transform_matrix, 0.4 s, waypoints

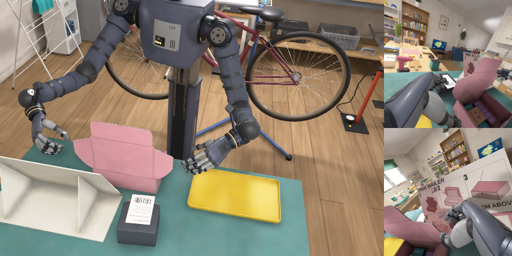R 692 -96 180, -15 89 -43, 99 16 0, 30, tips 15 25 124, 21 69 126, 4 69 125, -12 70 122, -27 72 109. L 543 317 179, 16 -81 -56, -98 -10 -14, 85, tips 15 3 124, 21 -97 125, 4 -96 125, -13 -98 122, -27 -96 107. Base. Camera 1345 619 969, -74 -28 -62, -41 91 7
right matrix: -0.069 0.986 -0.149 0.692 0.419 0.164 0.893 -0.096 0.905 -0.001 -0.425 0.180; gripper: 0.030; thumb: 0.015 0.025 0.124; index: 0.021 0.069 0.126; middle: 0.004 0.069 0.125; ring: -0.012 0.070 0.122; little: -0.027 0.072 0.109
left matrix: -0.058 -0.985 0.164 0.543 -0.576 -0.101 -0.811 0.317 0.815 -0.141 -0.562 0.179; gripper: 0.085; thumb: 0.015 0.003 0.124; index: 0.021 -0.097 0.125; middle: 0.004 -0.096 0.125; ring: -0.013 -0.098 0.122; little: -0.027 -0.096 0.107
base: 0.000 0.000 0.000

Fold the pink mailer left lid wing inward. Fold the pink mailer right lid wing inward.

right matrix: -0.069 0.986 -0.150 0.692 0.419 0.165 0.893 -0.096 0.905 -0.001 -0.425 0.180; gripper: 0.029
left matrix: 0.142 -0.944 0.298 0.586 -0.395 -0.330 -0.857 0.317 0.908 0.004 -0.420 0.180; middle: 0.004 -0.097 0.125; little: -0.028 -0.098 0.106
